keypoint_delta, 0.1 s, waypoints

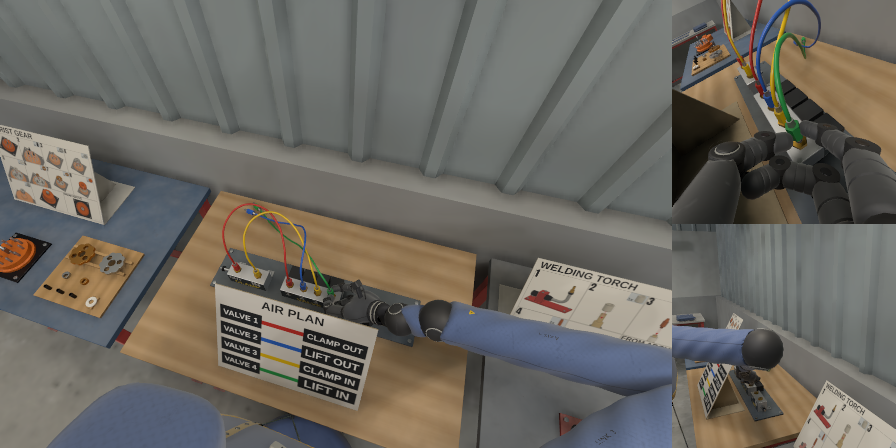R -26 966 371, -65 62 44, 72 32 62, 0, tips 0 0 169, 15 28 178, -15 -24 120. Base. Camera 1063, -1 84 55, 100 1 0

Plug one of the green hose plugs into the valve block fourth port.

R502504500496499498503501503t500518487i500475492m500499499 B500500500
